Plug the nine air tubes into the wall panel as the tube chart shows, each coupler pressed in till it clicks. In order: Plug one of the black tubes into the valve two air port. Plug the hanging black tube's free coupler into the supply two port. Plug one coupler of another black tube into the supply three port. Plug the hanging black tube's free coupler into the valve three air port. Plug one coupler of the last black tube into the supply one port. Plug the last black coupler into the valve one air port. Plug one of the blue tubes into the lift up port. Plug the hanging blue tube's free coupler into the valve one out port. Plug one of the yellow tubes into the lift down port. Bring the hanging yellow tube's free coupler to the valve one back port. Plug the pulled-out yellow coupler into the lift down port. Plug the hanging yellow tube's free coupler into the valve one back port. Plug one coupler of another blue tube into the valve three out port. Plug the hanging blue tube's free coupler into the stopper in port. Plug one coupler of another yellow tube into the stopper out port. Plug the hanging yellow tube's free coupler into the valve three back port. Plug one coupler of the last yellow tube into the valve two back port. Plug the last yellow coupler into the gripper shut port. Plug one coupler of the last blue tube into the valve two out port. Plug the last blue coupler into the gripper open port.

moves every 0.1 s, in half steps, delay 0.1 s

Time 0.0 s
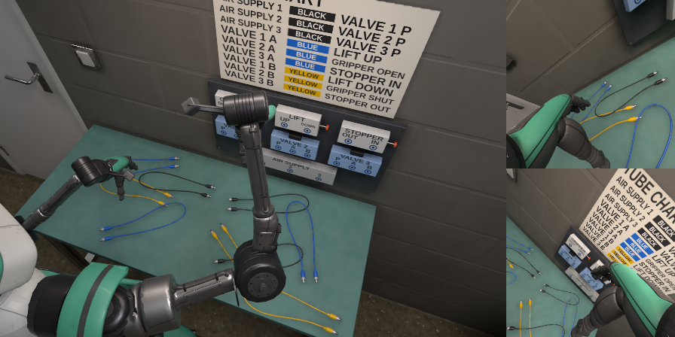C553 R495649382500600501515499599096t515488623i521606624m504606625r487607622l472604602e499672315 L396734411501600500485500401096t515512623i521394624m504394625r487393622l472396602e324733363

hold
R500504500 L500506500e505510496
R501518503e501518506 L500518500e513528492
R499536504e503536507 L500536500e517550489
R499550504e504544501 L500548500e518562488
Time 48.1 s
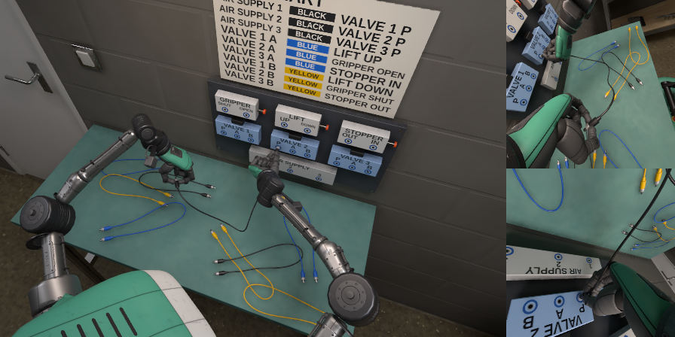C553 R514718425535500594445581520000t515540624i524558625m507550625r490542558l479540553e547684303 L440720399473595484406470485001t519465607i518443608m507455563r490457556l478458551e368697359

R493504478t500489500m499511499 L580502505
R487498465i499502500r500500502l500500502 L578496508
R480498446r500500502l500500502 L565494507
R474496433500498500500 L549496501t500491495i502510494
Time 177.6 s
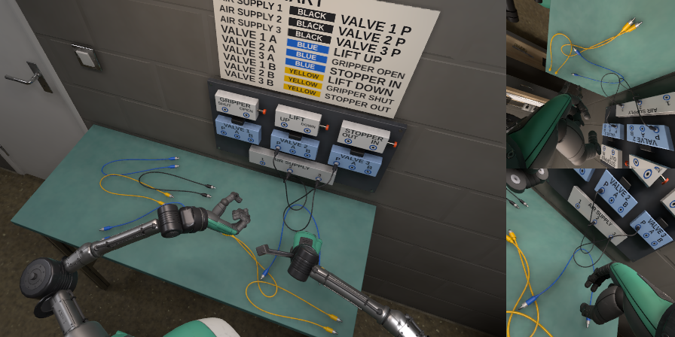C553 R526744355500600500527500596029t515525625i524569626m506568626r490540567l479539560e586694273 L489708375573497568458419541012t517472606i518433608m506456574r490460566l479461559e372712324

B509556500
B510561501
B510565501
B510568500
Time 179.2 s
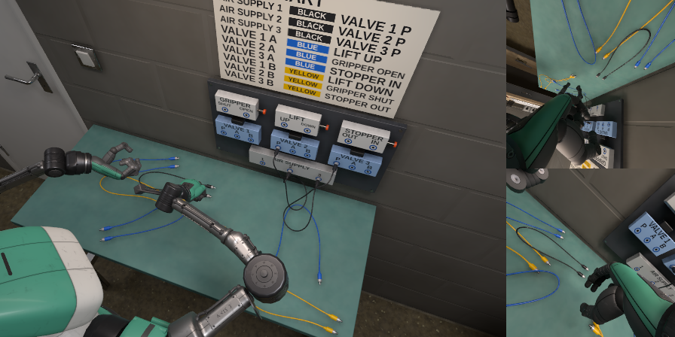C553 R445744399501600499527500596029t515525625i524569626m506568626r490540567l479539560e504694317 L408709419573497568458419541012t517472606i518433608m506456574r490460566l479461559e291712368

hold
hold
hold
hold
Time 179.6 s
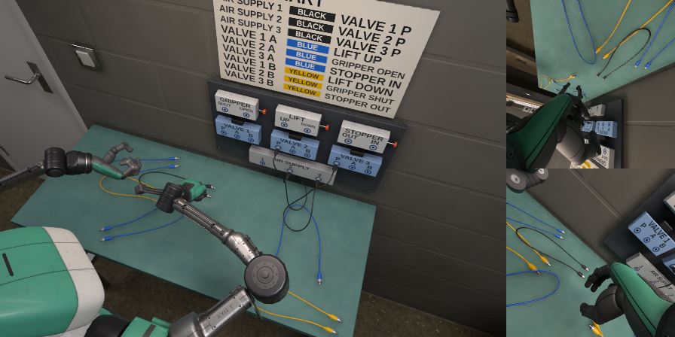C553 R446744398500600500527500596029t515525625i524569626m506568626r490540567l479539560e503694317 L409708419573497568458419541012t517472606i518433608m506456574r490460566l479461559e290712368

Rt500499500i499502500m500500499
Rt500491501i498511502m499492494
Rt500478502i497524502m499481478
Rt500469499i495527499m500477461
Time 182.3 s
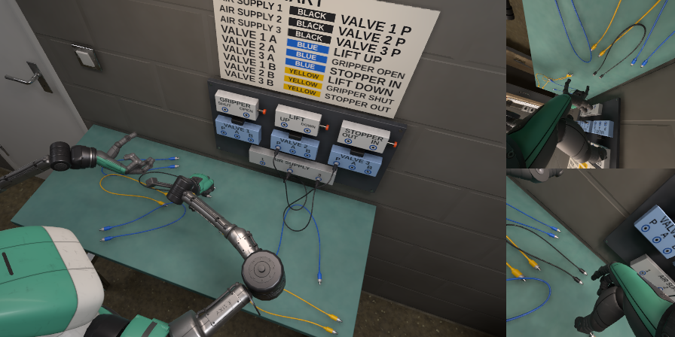C553 R452752409500600499528501596049t515504623i515593625m506543574r490540567l479539560e502698321 L411709424573497568458419541075t516496625i524408626m506405625r490460566l479461559e293713371

R525540545t501510486i501488483 Lt500486500i500510500m500512500
R518532531t501511491i501490488 Lt500488500i500510500m500512500
R510516518t501510497i501490495 Lt500491500i500511500m500512500
R503508509502502501500t500505499i501493499 Lt500493500i500512500m500511500
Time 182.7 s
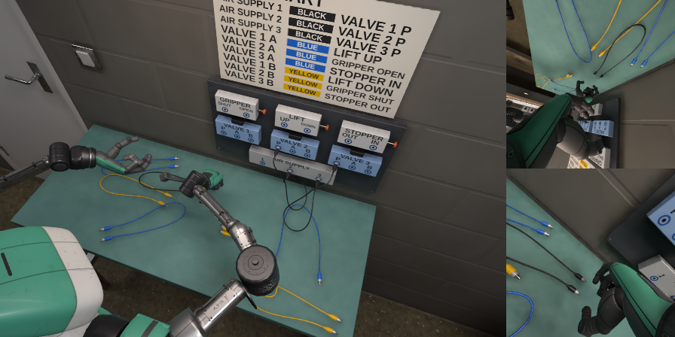C553 R457760419501600499528501596027t517518607i516577608m506543574r490540567l479539560e499702325 L410709424573497568458419541047t515482625i524420626m506420626r490460566l479461559e293713371

R501502503i501495500 Lt500497499i500503499m500502499r500500499
Ri501495500 Lt500500499i500503500m500502500r499500500
Lt500501500i500502500m500501500r499500500
Rt501503500 Lt500496499i500506499m500504499r500500499
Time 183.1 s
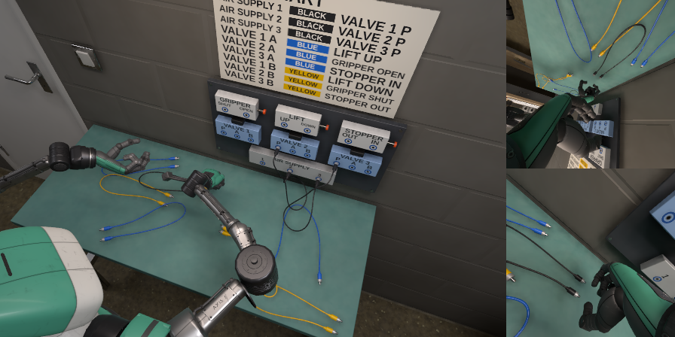C553 R458762420500600499529501596018t517523606i517569608m506543574r490540567l479539560e498703326 L410708423573497568458419541033t515477624i524428625m506428625r490460566l479461559e293713371

Rt501504500 Lt500500501i500502500m500502500r501500500
Rt501504500 Lt500499500i500501500m500501500
Rt500501500i500497499r500501499l500500499 Lt500496500i500502500m500502500r500500499l501500499
Ri499500500l500500499 Lt500499500i500499500m500500501r500500501l500501500
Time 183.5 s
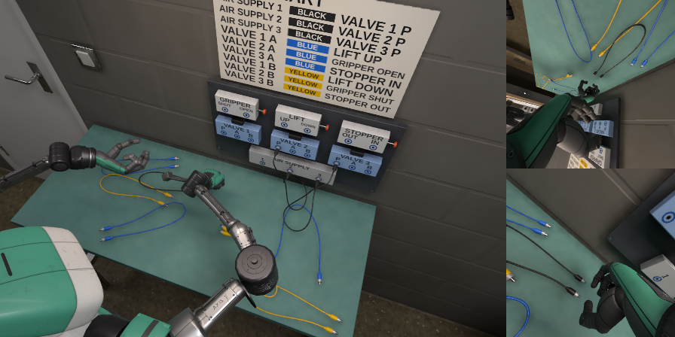C553 R458762420500600499529501596013t517526606i518566608m506543574r490540567l479539560e498703326 L410708424573497568458419541029t515476624i524432626m506431625r490460566l478461559e293713371

Rt500501500i500498500 Lm500499500
Ri500501500l500500501 Lm500499500r500500501l500500501
R500502500
R495518504i500501500
R491536506502498501500
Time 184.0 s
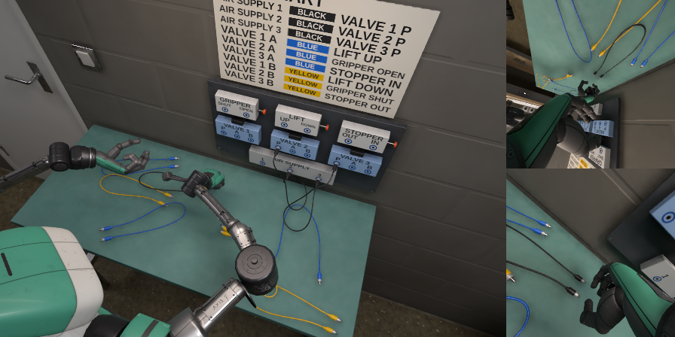C553 R458762420500600499529500596012t517528606i518566607m506543574r490541566l479539560e498703326 L410708424573497568458419541029t515475624i524431626m506431625r490460566l479461560e293713371

R490544508
R490542508
R493536503
R497526498e498504503
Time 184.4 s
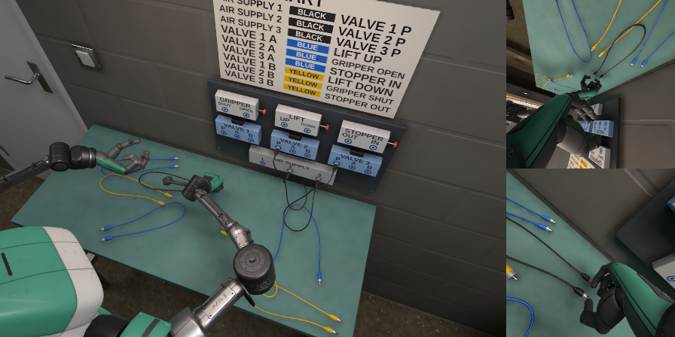C553 R456770422500600500528500596012t517528606i518566608m506543574r490541566l479539560e497707328 L410709424573497568458419541029t515475624i524431626m506431625r490460566l479461560e293713371

R498516492
R497508491
R499508494 L500498500
R499510497
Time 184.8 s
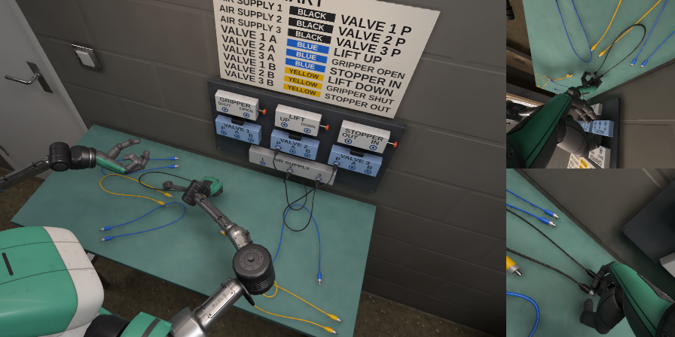C553 R455775421500600500528500596012t517528606i518566608m506543574r490541566l479539560e497708328 L410708424573497568458419541029t515475624i524431626m506431625r490460566l479461560e293713371

R500508500
hold
hold
hold
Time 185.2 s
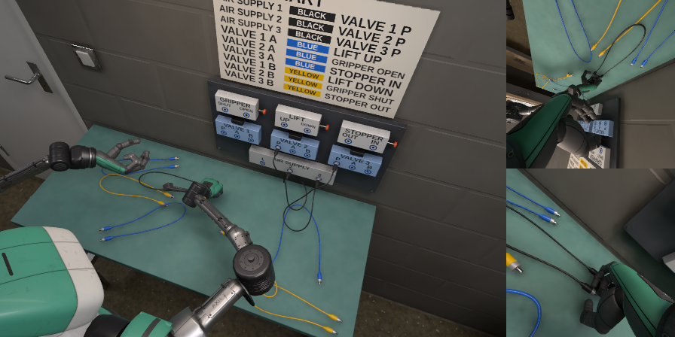C553 R455776421500600500528500596012t517528606i518566608m506543574r490541566l479539560e497709328 L410708424573497568458419541029t515475624i524431626m506431625r490460566l479461560e293713371

hold
R500502500
R500504500
R500504500
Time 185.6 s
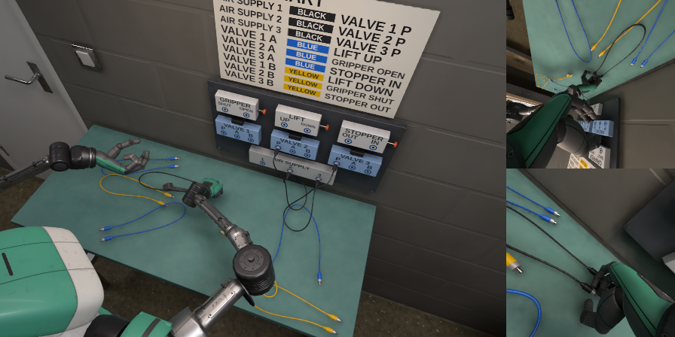C553 R455776421500600500528500596012t517528606i518566608m506543574r490541566l479539560e497709328 L410708424573497568458419541029t515475624i524431626m506431625r490460566l479461560e293713371

hold
hold
hold
hold
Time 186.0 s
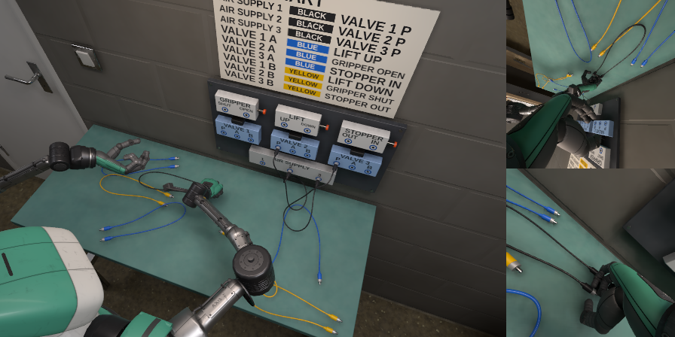C553 R455777421500600500528500596012t517528606i518566607m506543574r490541566l479539560e497709328 L410708424573497568458419541029t515475624i524431626m506431625r490460566l479461560e293713371

Rt500505501i500496501
hold
Rt500504500i500496501
Ri500495500
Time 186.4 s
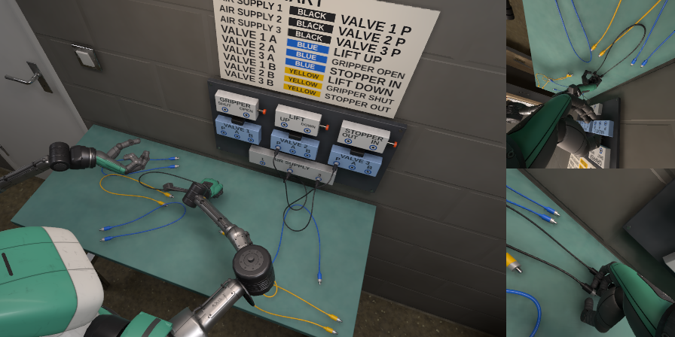C553 R455777421500600500528500596007t517531607i518564608m506543574r490541566l479539560e497709328 L410708424573497568458419541029t515475624i524431626m506431625r490460566l479461560e293713371

hold
Rt500502500i501495500
Ri500495500
Rt500499500i500499500
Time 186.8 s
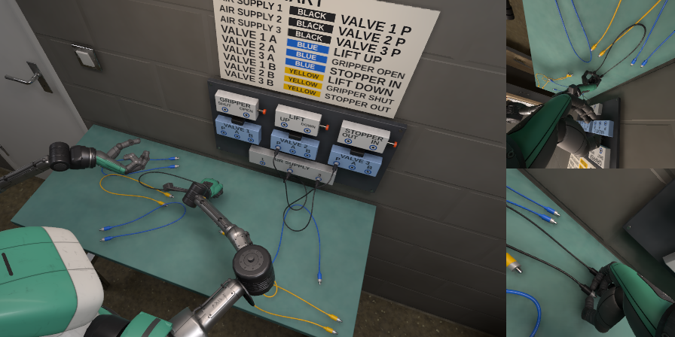C553 R455777421500600500528500596003t517533606i518559608m506543574r490541566l479539560e497709328 L410708424573497568458419541029t515475624i524431626m506431625r490460566l479461560e293713371

Rt501502498i501497498m500501499r500500499l500500499
Rt501506496i501494497m500500497r500500497l500500497
Rt501509495i501493496l501500497
Rm500500497r500500497
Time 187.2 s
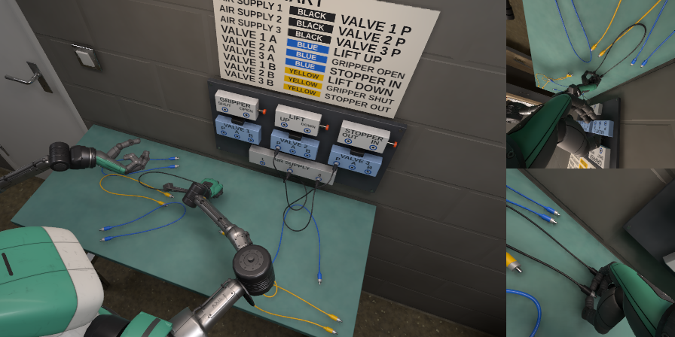C553 R455777421500600500528500596002t518534606i519558607m506543573r491541564l479539559e497709328 L410708424573497568458419541029t515475624i524431626m506431625r490460566l479461560e293713371

Rt501508497i502492497m500500497r499500497l501501497
R498498499m500500497
R498494499i501492497m500500497r500500497l500500498
R500482500m500500497r500501497l500500498
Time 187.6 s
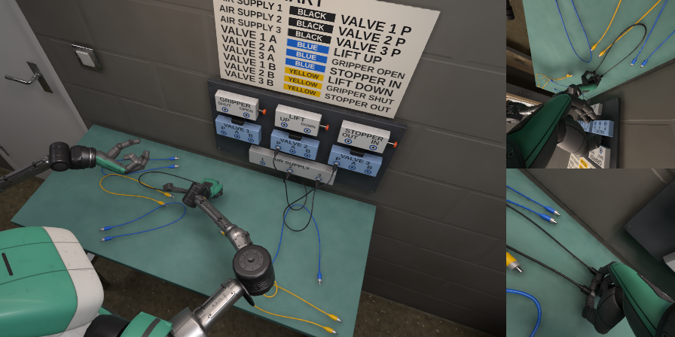C553 R455777421500600500528500596000t518535605i520557607m506543569r490541561l479540555e497709328 L410708424573497568458419541029t515475624i524431626m506431625r490460566l479461560e293713371

R502468501
R501450503t501508496m500500497r500501498l500501498
R501432506
R502426501498490499500e504466493
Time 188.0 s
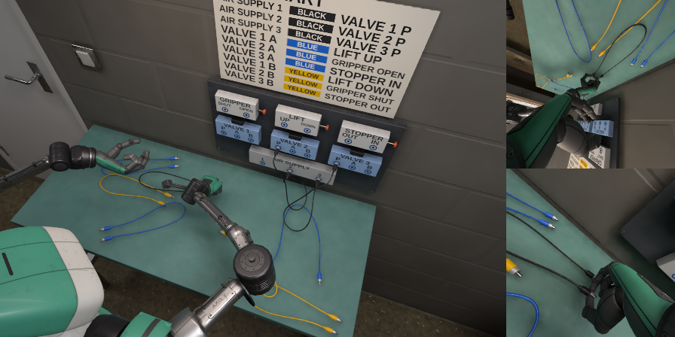C553 R455771421500600500528500596000t518535606i518557607m506543565r490541558l479540553e497707328 L410708424573497568458419541029t515475624i524431626m506431625r490460566l479461560e293713371

R504440491493478500500m500501499r499501499l500501499e509468487
R505446484489470502500
R506446483487466501500
R505448482487464501500 L516502487
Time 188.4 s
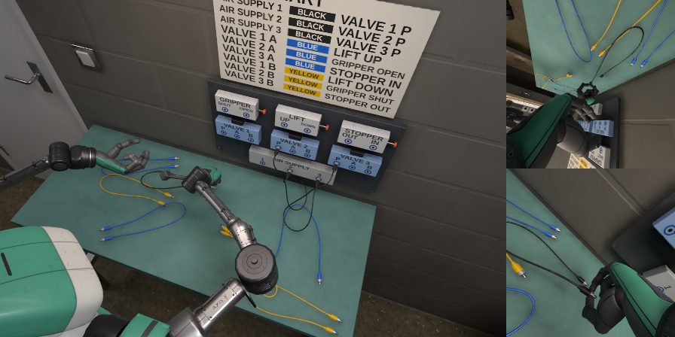C553 R456757420500600496515504599001t518535606i518557608m506544563r490542557l478541552e499701325 L410708424573497568458419541029t515475624i524431626m506431625r490460566l479461560e293713371

R505444482486464503500 L540504469
R505444482488464504500 L562506449
R505444482489464502500 L576510438
R505446482487464501500 L584510430
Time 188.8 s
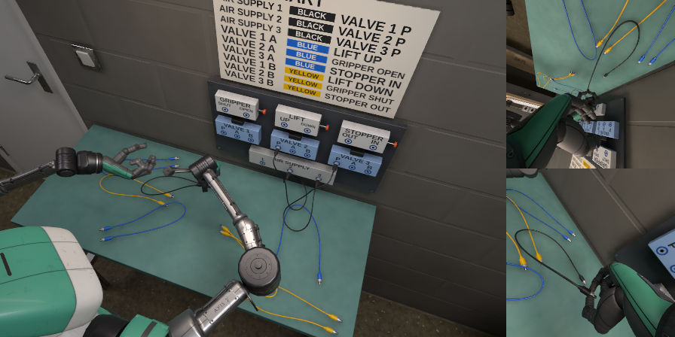C553 R457745416501599487488513598001t518535606i518557608m506544563r490542557l478541552e500698323 L418709418573497568458419541029t515475624i524431626m506431625r490460566l479461560e297713374

R503444481487464501500 L586510430
R503444481487466501500 L585510429e580500538
R505444482487466501500e486478510 L585510429497500501500
R505446482487464501500 L574508438
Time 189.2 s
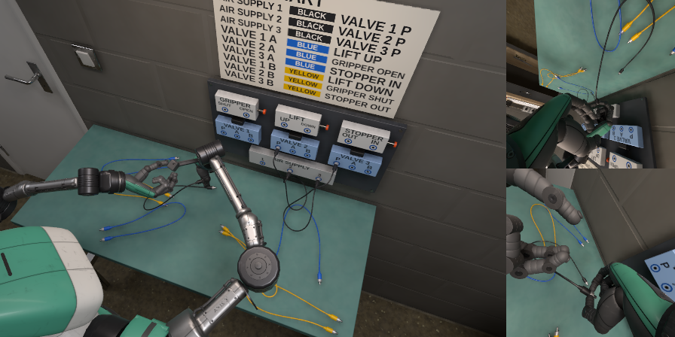C553 R458735412504598480466520592001t518535606i518557608m506544563r490542557l478541552e499695324 L434712405573497568458419541029t515475624i524431626m506431625r490460566l479461560e313715382

R505444482487464501500 L558506452500500500500
R501454484489470502500 L535506468
R500464488492478502500 L514500485
R500478493494486501500
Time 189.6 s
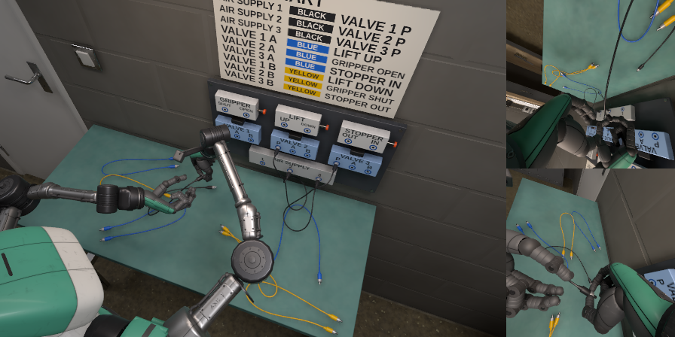C553 R459722407509596473442527576001t518535606i518557608m506544563r490542557l478541552e495691327 L448713392573497569458419541029t515475624i524431626m506431625r490460566l479461560e327715386

R501488496497492501500
R501494498
R500498500498500499500 L500500500
hold
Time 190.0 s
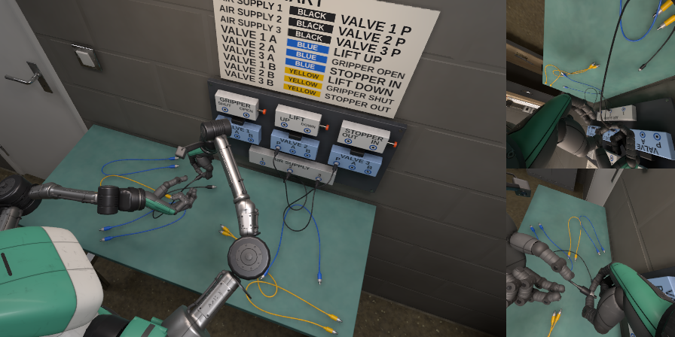C553 R459719406511595471436529571001t518535605i518557608m506544563r490542557l478541552e494691328 L449713392573497568458419542029t515475624i524431626m506431625r490460566l479461560e328715386

Rt501507497i502492495m500501499r500501499
hold
hold
hold
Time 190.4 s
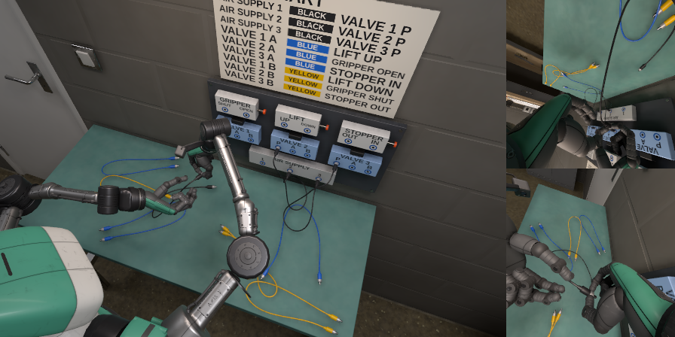C553 R459719406511595470436530571001t518535606i519557607m506545563r490543556l478541551e493690328 L449713392573497568458419542029t515475624i524431626m506431625r490460566l479461560e327715386

hold
hold
hold
hold
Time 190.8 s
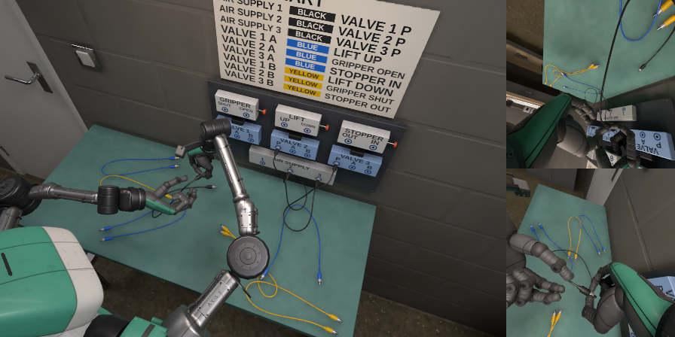C553 R459719406511595470436530571001t518535606i519557607m506545562r490543556l478541551e493690328 L449713392573497568458419542029t515475624i524431626m506431625r490460566l479461560e327715386

hold
L513498509500502500500
L527500517
L529504526
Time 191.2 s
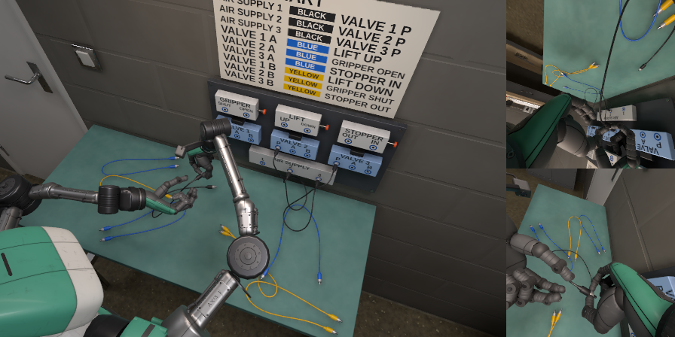C553 R459719406511595470436530571001t518535606i519557607m506545562r490543556l478541551e493690328 L450713393573497568458419542029t515475624i524431626m506431625r490460566l479461560e328715386

L520506528
L507508526
L497512522
L493510514
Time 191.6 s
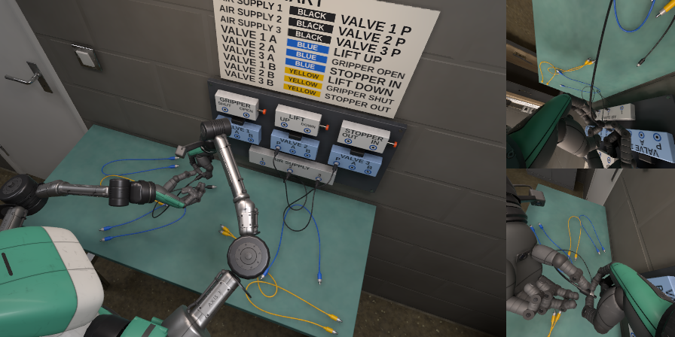C553 R460719406511595470436530571001t518535606i519557607m506545562r490543556l478541551e493690328 L454715398574497568459419542029t515475624i524431626m506431625r490460566l479461560e331715387

L493508510
L497504505
hold
hold
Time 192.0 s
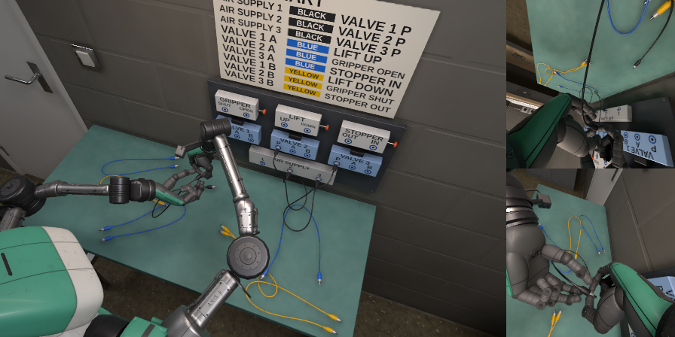C553 R459719406511595470436530571001t518535606i519557607m506545562r490543556l478541551e493690328 L453717401574497568459419542029t515475624i524431626m506431625r490460566l479461560e330716386

Lt500497500i500503500m500503500
Lt500495500i500506500m500505500
Lt500495500m500505500
Lt500496500i500506500m500505500
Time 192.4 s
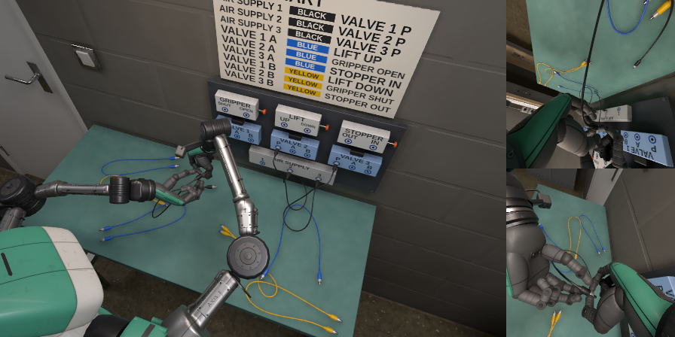C553 R459719406511595470436530571001t518535606i519557607m506545562r490543556l478541551e493690328 L453716401574497568458419542024t515473624i524434626m506434625r490460566l479461560e330716386

Lt500496500i500506500m500505500
Lt500496500i500506500m500505500
Lt500496500i500506500m500505500
Rt500507498i501491494 Lt500496500i500506500m500505500
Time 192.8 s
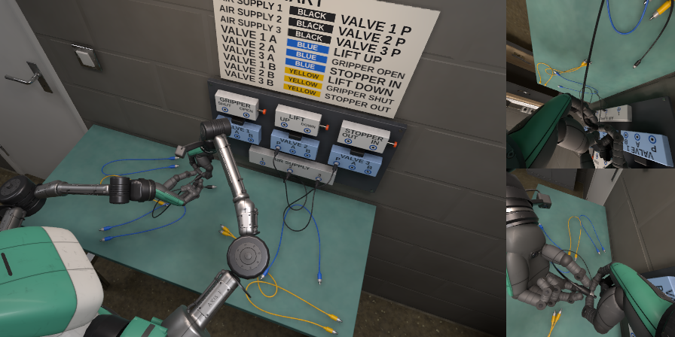C553 R459719406511595470436530571001t518535606i519557607m506545562r490543556l478541551e493690328 L453716401574497568458419542012t515467624i524441626m506440625r490460566l479461560e330716386

Lt500496500i500506500m500499500
Lt500499499i499502499m500501499
Lt500493498i498504498m500505498r500500499l500500499
Lt501488496i498506497m499508497r500500497l501500497
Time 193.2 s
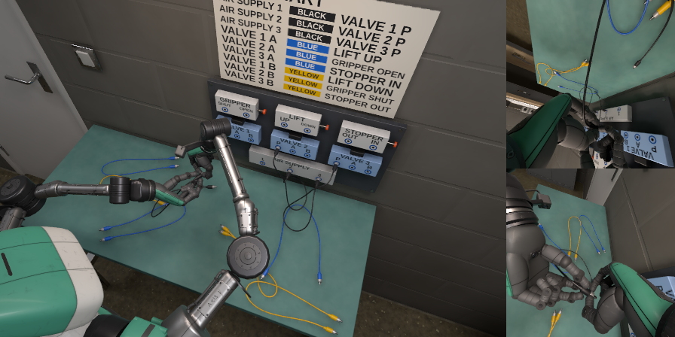C553 R459719406511595470436530571001t518535606i519557607m506545562r490543556l478541551e493690328 L453717401574497568459419542006t515465625i524446626m506441626r490460566l479461560e330716386

hold
Lr500500497l501500497
Li499507498m500507497r500500497l500500497
Lr500500497
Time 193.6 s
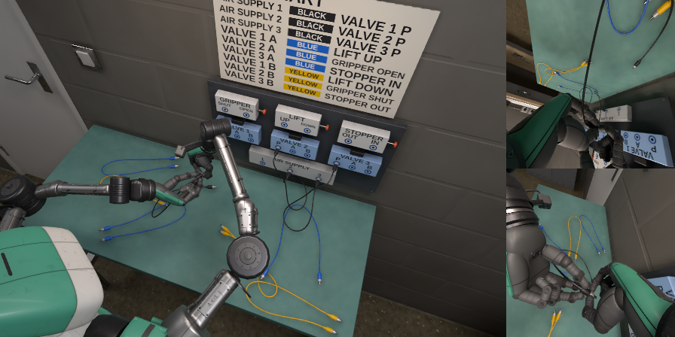C553 R459719406511595470436530571001t518535606i519557607m506545562r490543556l478541551e493690328 L453717401574497568459419542004t515463624i524446626m506443625r490460563l479461557e330716386

Lr500500497l500500498
Li498505498r500500497l500499498
Rt500505498i501493496
Rt500502500i500498499 Lt501491497i498504498r500499498l500499498
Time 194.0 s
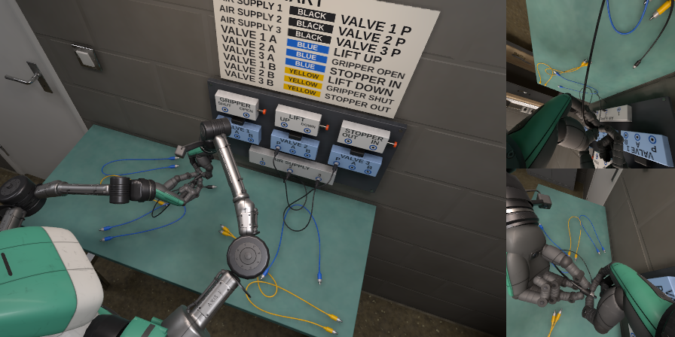C553 R459719406511595470436530571001t518535606i519557607m506545562r490543556l478541551e493690328 L453717401574497568459419542003t515463624i524447626m506442626r491460559l479460553e330716386

Rt500499500i500501500 Lt501492497
Rt500499500 Lr499499499l500499499
Rt500498500i500502500 Lt501493498m500506498r499499499l500499499
Rt500497500i500502500 Li499504499
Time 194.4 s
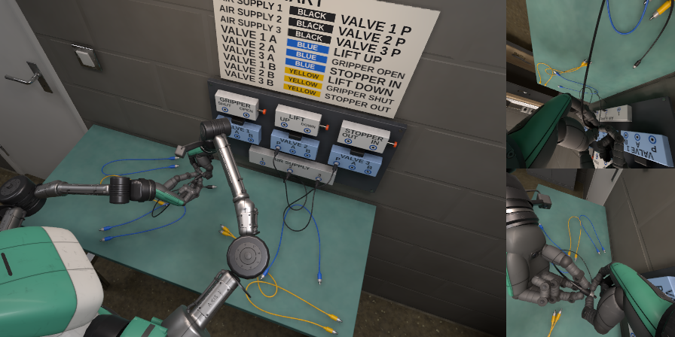C553 R459719406511595470436530571003t518534606i518558607m506545562r490543556l478541551e493690328 L453717401574497568459419542004t515464624i524447625m506443625r490459557l478459552e330716386

Rt500494501i499507500m500499502r500499501l500499501 Lr500499499
Rt500493501i499507500m500499506r500499502l500499504
Rt499497500r500498506l500499503 Lt500492498r500498499
Rm500500506r500499504l501498503
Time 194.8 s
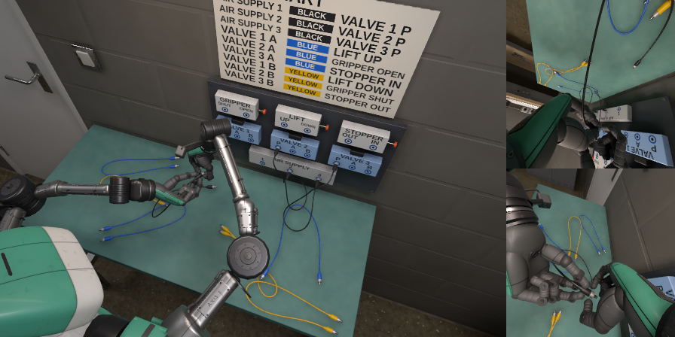C553 R459719406511595470436530571013t518527607i518565608m506544566r490542558l478540554e493690328 L453716401574497568458419542004t515464624i524447626m506443626r490458556l478458551e330716386

Rt500501500m500500506l501498503 Li499503499
R502498501r500498503l501499503
R504494505m500500503r500498503 L496498499
R511480517r500499503l501500502 L475484498
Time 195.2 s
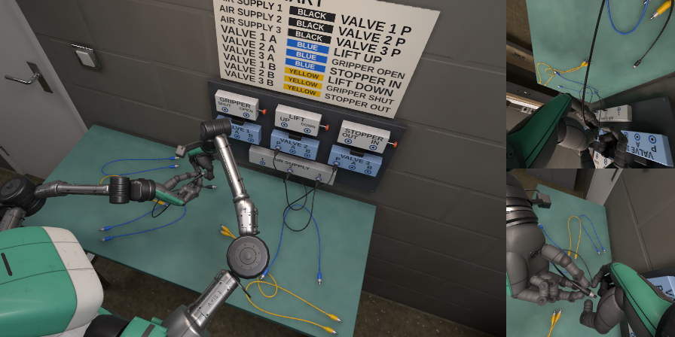C553 R460719406511595470436530571013t517527607i517566608m506544573r490540563l478538557e493690329 L453716401574497568458419542004t515464624i523447626m506443626r490457556l478458551e330716386

R524466525 L452470497
R553468513m500500501l500500501 L436462496
R577482495503502499500r500501501l500501501e513490487 L436462496t501491497i499504498m500506497
R556516498507512500500r500501501 L462474496t501490497i499505498m500507497
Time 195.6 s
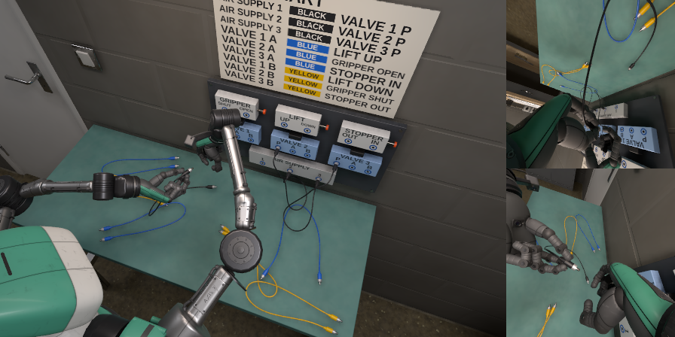C553 R468714410511595470437530571013t518527607i517567608m506544574r490539565l479538559e490688331 L442711400574497568458419542004t515464624i523447626m506443626r490457556l478458551e322714385

R513550513512524500500 L488490497t501489496m500507496
R488572526514532500500 L500500500500498500500
R482574531517534499500
R482574531517534499500
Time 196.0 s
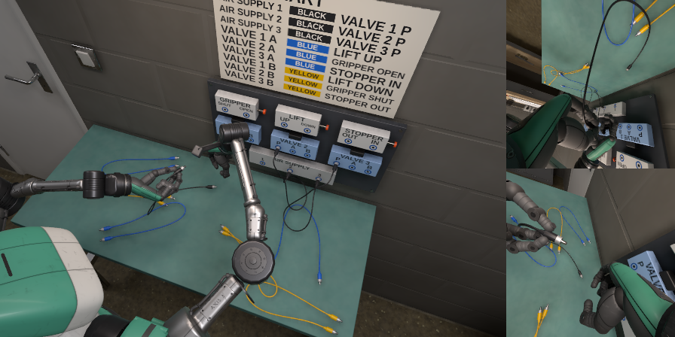C553 R471725413506597477451523584013t518527607i517567608m506544574r490540566l479539560e496692326 L439708400573497568458419542003t515463624i524447626m507443625r490457556l478458551e317712384

R483574527516536501500e518522488
R483572527516536501500e514518485
R482572531519536500500e508520495
R477566540519536500500e496520509
